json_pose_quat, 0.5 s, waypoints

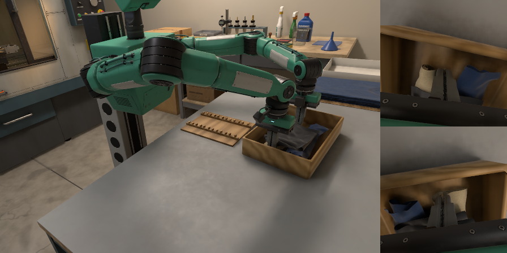R 662 -99 36, -1 -1 -100, -98 20 1, 3. L 721 123 40, 1 0 -100, 98 -19 1, 3. Base. Camera 784 -839 514, -45 76 -48, 88 48 -6
{"right": {"position": [0.662, -0.099, 0.036], "rotation": [0.007, 0.634, -0.773, 0.001], "gripper": 0.003}, "left": {"position": [0.721, 0.123, 0.040], "rotation": [0.002, 0.771, 0.637, 0.003], "gripper": 0.003}, "base": [0.000, 0.000, 0.000]}

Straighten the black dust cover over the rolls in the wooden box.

{"right": {"position": [0.657, -0.098, 0.040], "gripper": 0.002}, "left": {"position": [0.710, 0.125, 0.044], "gripper": 0.002}}
